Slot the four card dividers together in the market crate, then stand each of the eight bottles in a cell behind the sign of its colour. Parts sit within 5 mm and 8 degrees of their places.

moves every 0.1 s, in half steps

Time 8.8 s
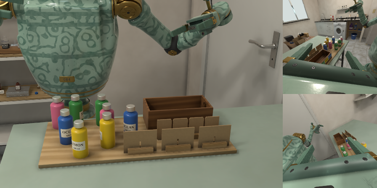C522 R410533506598517504500519402110e328583537 L535558547429517432438533572110e534591630

hold
B499502498
B496506494
B492513488
R503498504 B488519483
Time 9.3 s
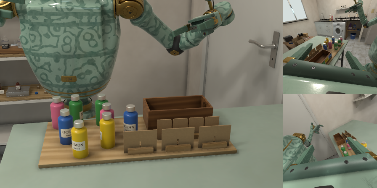C522 R410533509599517501498519402110e330583540 L537558546428517433440533573110e537591630

B485525477
B482530472
B480534469
B478536466
B478538465
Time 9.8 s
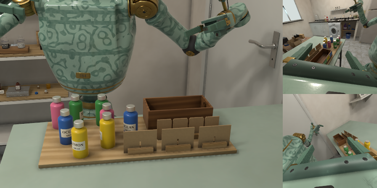C522 R417533521598517490487519403110e339583560 L546559545421517442449533579110e555591628

B477539464
B477539465
B478537466
B480534469
B483529472
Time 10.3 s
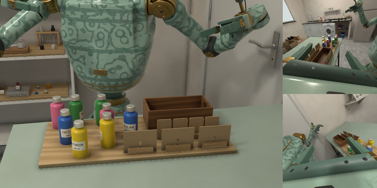C522 R425533534596517478475519405110e353583582 L557559542414517452459533585110e576591623

B485525477
L497498501 B489519482
B492513488
B496506494
hold
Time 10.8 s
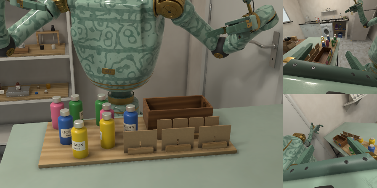C522 R429533539595517474471519406110e360583592 L561559540412517456463533587110e585591619

hold
hold
hold
L494508481504500493500
L484516457509502487500
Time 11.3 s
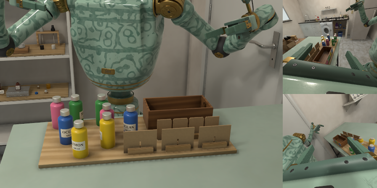C522 R429533539595517474471519406110e360583592 L559560537412520457464532588110e586591619

L475528432516504479500
L472536414520504472460
L468540403522504468460
L467542402522502468460
L467544402522502468460
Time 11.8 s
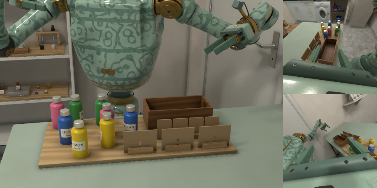C522 R429533539595517474471519406110e360583592 L551570514420549466475523594041e597577601

L467544402522504468500
L467546402523504467500
L467548405523504467500
L472550412520502468500
L480550419519500469500e455318385
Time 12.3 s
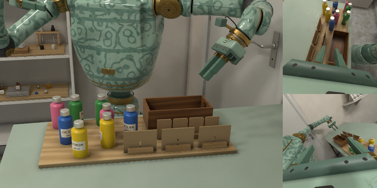C522 R429533539595517474471519406110e360583592 L543582490437576482484510598030e601543572

L484554425518500471500e427364383
L479562434517502473500e416430386
L486552454511502479500e435470422
L494538478507500488500
L499520493503500495500
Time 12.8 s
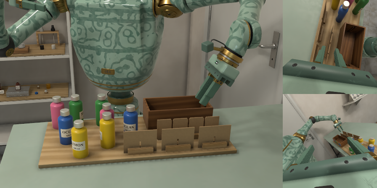C522 R429533539595517474471519406110e360583592 L540595478452587493486500599030e585523549

hold
hold
hold
hold
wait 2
L496514503501500498500
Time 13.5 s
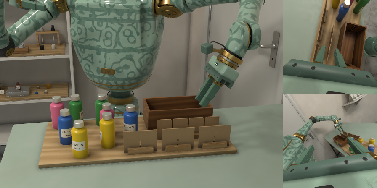C522 R429533539595517474471519406110e360583592 L540596478452587493486500599030e584523548

L494530503
L492544502499498497500
L492548502
L494544503
L494536503
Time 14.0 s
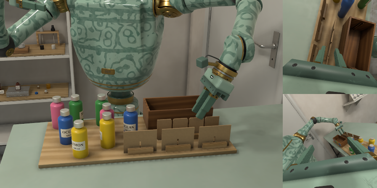C522 R429533539595517474471519406110e360583592 L538606478453588493486500599030e582527546

L497528501498500499500
L499520502
L500510500
hold
hold
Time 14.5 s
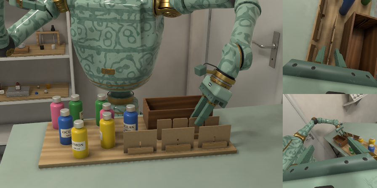C522 R429533539595517474471519406110e360583592 L537611478454588492486501599030e582529544

hold
hold
hold
L501498503
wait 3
L500498500500500500470
hold
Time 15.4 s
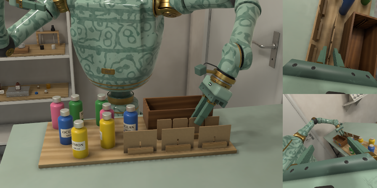C522 R429533539595517474471519406110e360583592 L537611479454588492486501599006e582528545

hold
hold
L499488502
L499468502
L497440505
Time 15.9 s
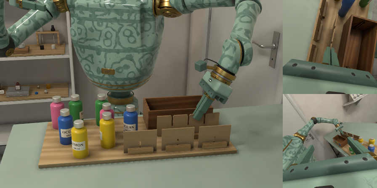C522 R429533539595517474471519406110e360583592 L537606479454588492485501599002e582527545

L495414513
L490410535
L482428567
L477456588
L478480591503502499500
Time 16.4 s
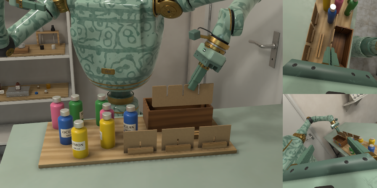C522 R429533539595517474471519406110e360583592 L534589493454588491485502599002e591520558

L481496576
L485500553
L490500531
L497500514
L499500506
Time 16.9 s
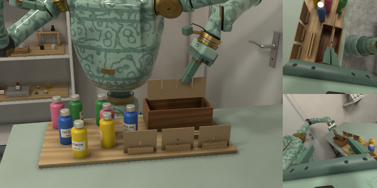C522 R429533539595517474471519406110e360583592 L532589503454589493485501599002e596524566

hold
hold
hold
L504512502499500502500
L505526503
L504534502
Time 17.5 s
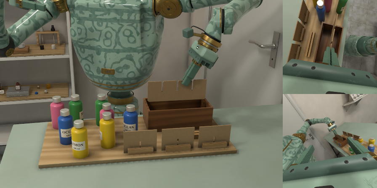C522 R429533539595517474471519406110e360583592 L532592503453588492485501599002e597526566

L502536501
L500542500
L500548500500498500500
L502552501
L502554501
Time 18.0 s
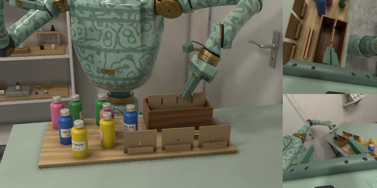C522 R429533539595517474471519406110e360583592 L532603503453588492485501599002e595528563

L501544503
L501530503
L501514503
hold
L502506501
hold
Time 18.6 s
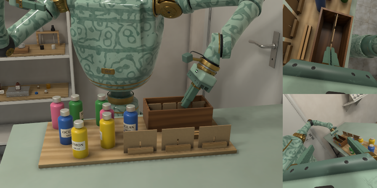C522 R429533539595517474471519406110e360583592 L532609503453588492485501599002e594528561

L500500500500500500500
hold
hold
hold
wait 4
L500500500500500500514
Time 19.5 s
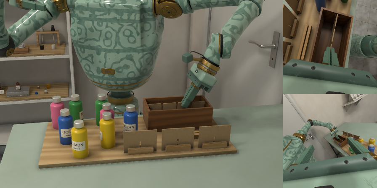C522 R429533539595517474471519406110e360583592 L532609503453588492485501599002e594528561

hold
L500498500
L499486502
L499472502
L503456504501498503500
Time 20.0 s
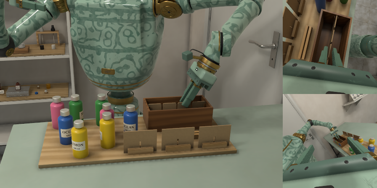C522 R429533539595517474471519406110e360583592 L532607503453588492485501599016e595528562

L504444509500494509500
L504450514498492512500e529532552
L501470514497492514500e519516540
L501484514498490517500e511486531
L504486514498488517514e505466528
